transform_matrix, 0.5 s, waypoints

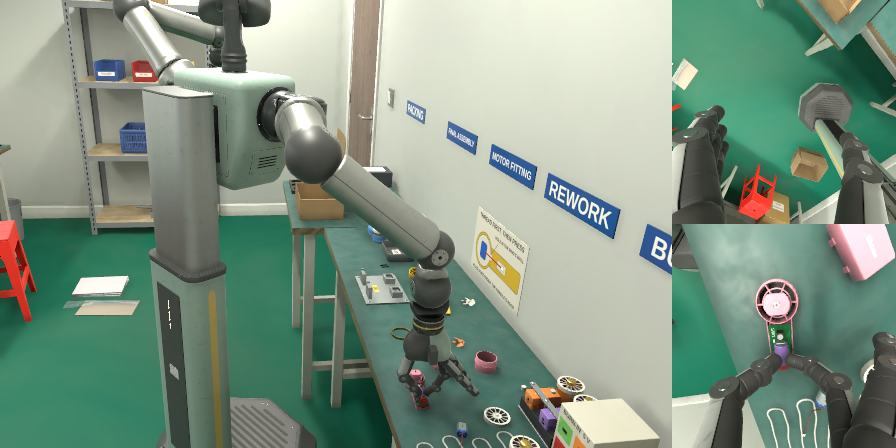R 22 -670 33, 2 -3 -100, 76 -65 3, 2, tips 0 -11 143, 23 97 134, 0 9 144, -23 100 132. L 313 467 373, 0 0 -100, 0 -100 0, 126, tips 0 76 145, 23 -74 147, 0 -74 147, -23 -74 147. Base. Camera -759 -1164 727, 67 65 -35, 71 -71 4
right matrix: 0.646 0.763 0.019 0.022 0.764 -0.645 -0.025 -0.670 -0.007 0.031 -0.999 0.033; gripper: 0.002; thumb: 0.000 -0.011 0.143; index: 0.023 0.097 0.134; middle: 0.000 0.009 0.144; ring: -0.023 0.100 0.132
left matrix: 1.000 0.000 -0.001 0.313 0.000 -1.000 -0.005 0.467 -0.001 0.005 -1.000 0.373; gripper: 0.126; thumb: 0.000 0.076 0.145; index: 0.023 -0.074 0.147; middle: 0.000 -0.074 0.147; ring: -0.023 -0.074 0.147
base: 0.000 0.000 0.000

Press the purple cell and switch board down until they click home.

right matrix: 0.645 0.764 0.018 0.021 0.765 -0.644 -0.016 -0.669 -0.001 0.024 -1.000 0.035; gripper: 0.000; thumb: 0.000 -0.008 0.143; middle: 0.000 0.004 0.144; ring: -0.023 0.099 0.132
left matrix: 1.000 0.000 -0.001 0.313 0.000 -1.000 -0.001 0.463 -0.001 0.001 -1.000 0.376
